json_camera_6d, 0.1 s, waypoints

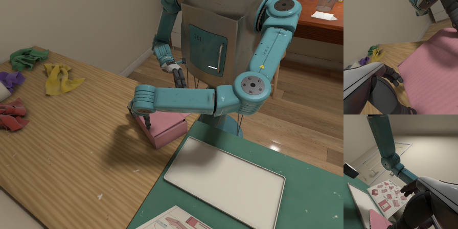R 35 -90 774, 24 97 -2, 11 -5 -99, 96, tips 15 -12 123, 21 104 125, 4 104 125. L -115 21 761, 6 66 75, 63 56 -54, 66, tips 15 -6 124, 21 -86 125, 4 -88 125. Base. Camera 664, -6 -66 -75
{"right": {"position": [0.035, -0.090, 0.774], "rotation": [0.965, -0.233, 0.121, 0.113, -0.047, -0.992], "gripper": 0.096, "thumb": [0.015, -0.012, 0.123], "index": [0.021, 0.104, 0.125], "middle": [0.004, 0.104, 0.125]}, "left": {"position": [-0.115, 0.021, 0.761], "rotation": [0.778, -0.502, 0.379, 0.626, 0.559, -0.544], "gripper": 0.066, "thumb": [0.015, -0.006, 0.124], "index": [0.021, -0.086, 0.125], "middle": [0.004, -0.088, 0.125]}, "base": [0.000, 0.000, 0.000]}

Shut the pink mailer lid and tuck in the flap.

{"right": {"position": [0.034, -0.089, 0.775], "rotation": [0.965, -0.233, 0.121, 0.113, -0.048, -0.993], "gripper": 0.096, "thumb": [0.016, -0.012, 0.122], "index": [0.022, 0.104, 0.125], "middle": [0.004, 0.104, 0.125]}, "left": {"position": [-0.114, 0.025, 0.765], "rotation": [0.780, -0.501, 0.376, 0.623, 0.564, -0.542], "gripper": 0.066, "thumb": [0.015, -0.006, 0.124], "index": [0.021, -0.088, 0.125], "middle": [0.004, -0.088, 0.125]}, "base": [0.000, -0.001, 0.001]}
